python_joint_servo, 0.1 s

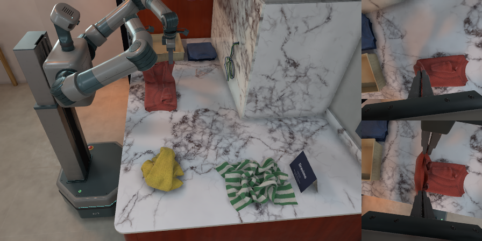R joints 118 13 -83 117 108 -82 107, 430 73 191, 15 17 -97, 0 -98 -17, 3. L joints 124 17 -107 92 119 -94 -112, 576 76 190, 0 17 -98, 0 -98 -17, 4. Torso joints 598. Base. Camera 536 -1308 959, 5 75 -66, 100 -7 -1
right.servo_j([2.056, 0.225, -1.456, 2.035, 1.892, -1.427, 1.864])
right.gripper.move(0.003)
left.servo_j([2.170, 0.296, -1.862, 1.601, 2.075, -1.636, -1.951])
left.gripper.move(0.004)
torso.move(0.598)
base.move(0.000, 0.000, 0.000)

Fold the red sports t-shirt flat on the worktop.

right.servo_j([2.055, 0.215, -1.457, 2.028, 1.889, -1.424, 1.867])
right.gripper.move(0.000)
left.servo_j([2.171, 0.307, -1.863, 1.609, 2.073, -1.634, -1.953])
left.gripper.move(0.000)
base.move(-0.001, -0.040, 0.000)
